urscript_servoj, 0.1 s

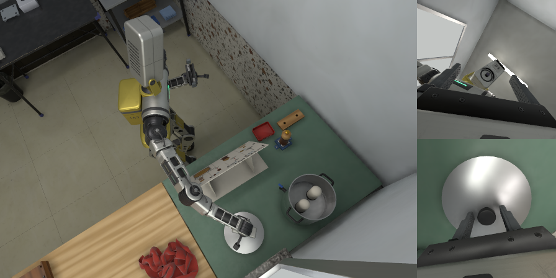R joints 69 65 -105 39 -67 62 80, 395 -628 37, 0 0 -100, -94 34 0, 58. L joints -32 -3 7 128 -28 82 3, 218 148 366, 10 -47 88, -10 87 47, 110. Torso joints 461. Base. Camera 354 -738 1525, -6 40 -92, 99 -8 -10
servoj([1.1965, 1.1314, -1.8364, 0.6849, -1.1758, 1.0739, 1.3943]) # right
rq_move(122) # right
servoj([-0.5498, -0.0502, 0.1149, 2.2385, -0.4819, 1.4266, 0.0580]) # left
rq_move(0) # left
set_torso([0.461])
set_base([0.000, 0.000, 0.0000])

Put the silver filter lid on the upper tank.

servoj([1.1810, 1.1364, -1.7962, 0.6899, -1.2041, 1.0832, 0.9210]) # right
set_base([0.000, 0.000, 0.0002])
